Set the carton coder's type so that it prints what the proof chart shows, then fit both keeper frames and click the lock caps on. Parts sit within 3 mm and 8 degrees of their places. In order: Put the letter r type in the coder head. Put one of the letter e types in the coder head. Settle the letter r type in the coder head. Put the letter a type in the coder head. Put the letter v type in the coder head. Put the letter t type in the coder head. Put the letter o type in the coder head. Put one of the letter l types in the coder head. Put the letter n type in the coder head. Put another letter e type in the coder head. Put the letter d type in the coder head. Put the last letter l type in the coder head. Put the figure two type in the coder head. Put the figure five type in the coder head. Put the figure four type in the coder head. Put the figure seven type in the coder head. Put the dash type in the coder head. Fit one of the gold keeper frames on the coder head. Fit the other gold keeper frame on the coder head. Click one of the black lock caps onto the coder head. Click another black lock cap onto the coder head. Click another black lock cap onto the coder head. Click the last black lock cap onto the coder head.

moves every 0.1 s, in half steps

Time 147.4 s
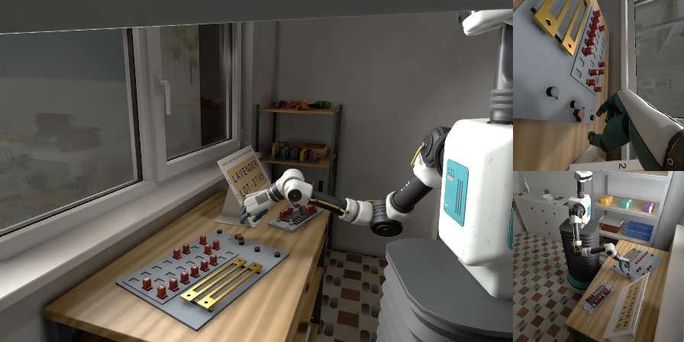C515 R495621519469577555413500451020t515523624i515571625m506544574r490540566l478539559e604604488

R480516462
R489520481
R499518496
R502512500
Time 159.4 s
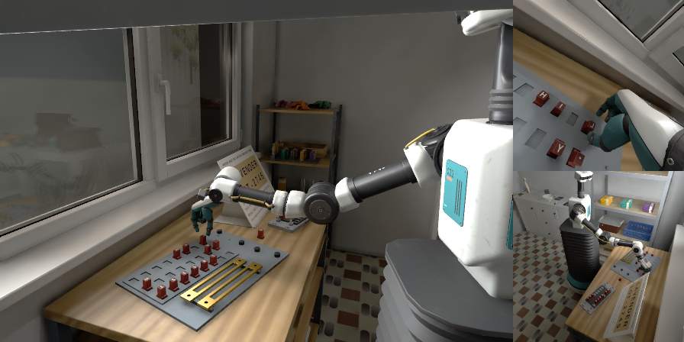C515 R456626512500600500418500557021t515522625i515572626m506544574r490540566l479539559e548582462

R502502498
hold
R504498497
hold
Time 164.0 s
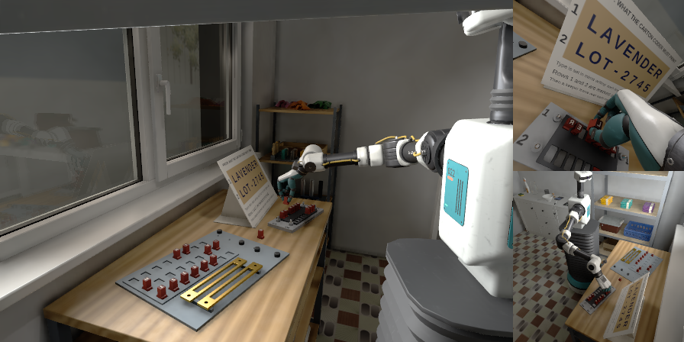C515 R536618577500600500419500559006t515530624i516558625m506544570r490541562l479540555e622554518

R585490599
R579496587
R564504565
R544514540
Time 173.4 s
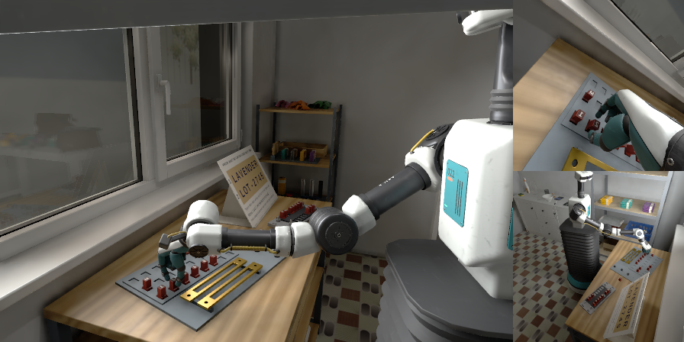C515 R445632445500600500418500558015t515525624i515566626m507544574r490541566l478539559e546585425

Rt500504500i500494500
Rt500505500i501494500
Ri501494500
Rt500504500i501494500
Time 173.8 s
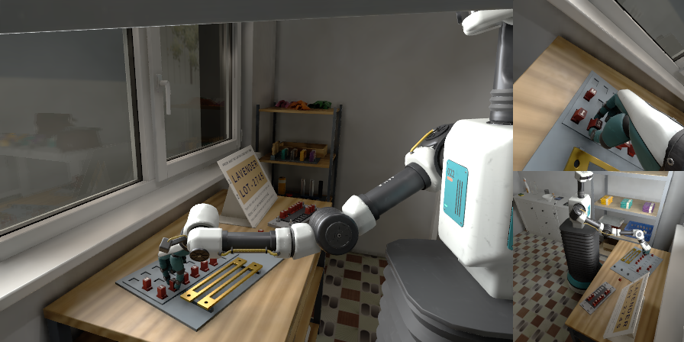C515 R445634446500600500418500558007t515530625i516559626m507544574r490541566l478539559e546585425

Rt500501499i500497499
Rt500504499i500496498m500500499r500500498l500500499
Rm500500497r500500497l501500498
Rt501506499i501495499l501500497
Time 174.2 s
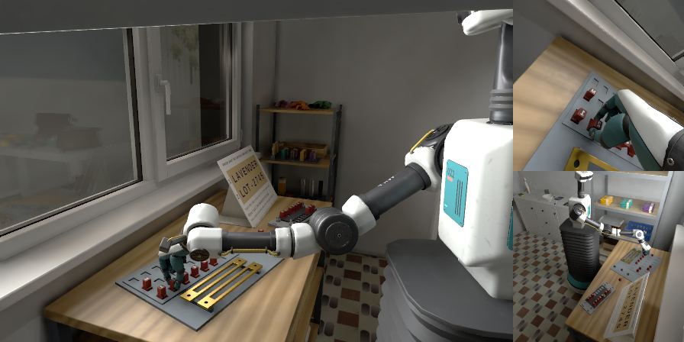C515 R445633446500600500418500558006t515530624i516558625m507544573r490541565l478539558e546585425

Rm500500497r500500497
R504486497
R504474497
R504452499
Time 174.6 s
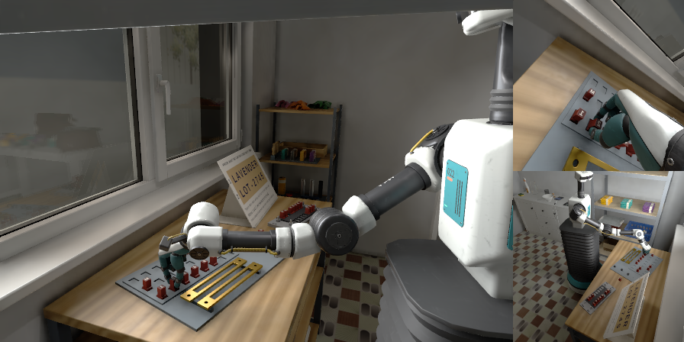C515 R446632446500600500418500558005t515530624i516558626m507544570r490540562l479539556e546585425

R507432505
R523430531
R543442562
R562466592
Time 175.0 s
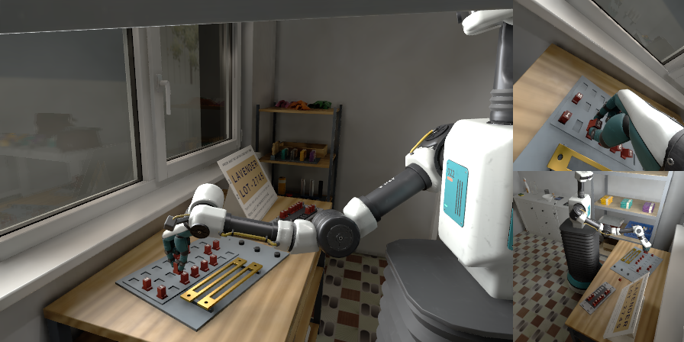C515 R449621451500600500418500558005t515530624i516558626m507544570r490540562l479539556e548587426

R568482603502498500500
R570492607
R570496607
R570496605500498498500
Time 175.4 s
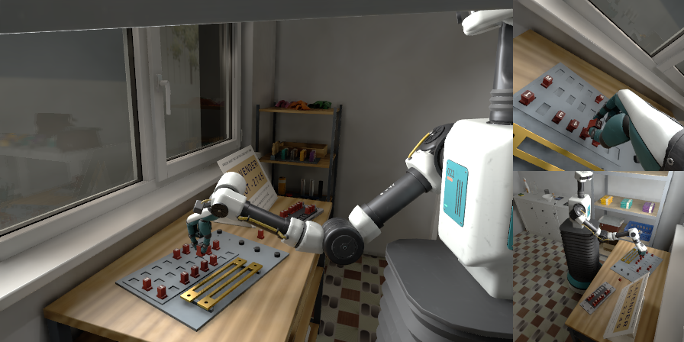C515 R462619471499600500418499557005t515530624i516558626m507544570r490540562l479539556e555597436

R570496605
R570496605500496500500
R572494605
R572496605500498500500
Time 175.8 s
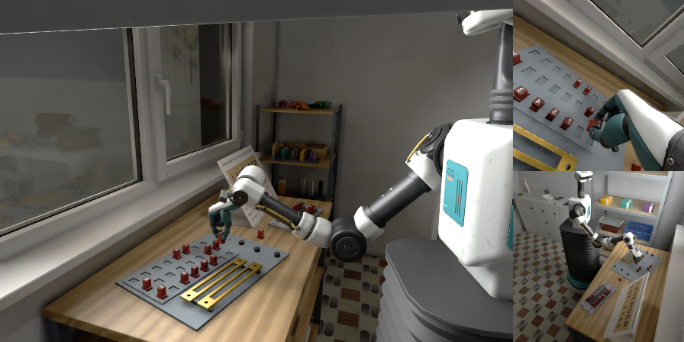C515 R475619491500600500417500555005t515530624i516558626m507544570r490540562l479539556e564603452

R572494605
R570496605500498500500
R570494605
R570494605500498500500
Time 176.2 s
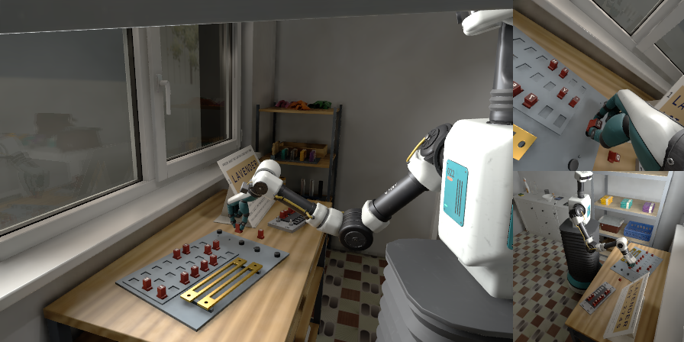C515 R488619511500600500416500554005t515530624i516558626m507544570r490540562l479539556e577604472

R570494605500498500500
R572496607
R572496607500498500500
R572494605500498500500
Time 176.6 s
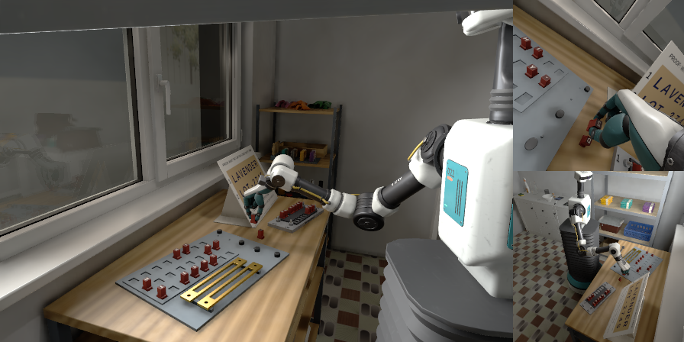C515 R501619531500600500415500553005t515530624i516558626m507544570r490540562l479539556e594597492

R570494605500498500500
R570494605
R570494605500498500500
R570494605
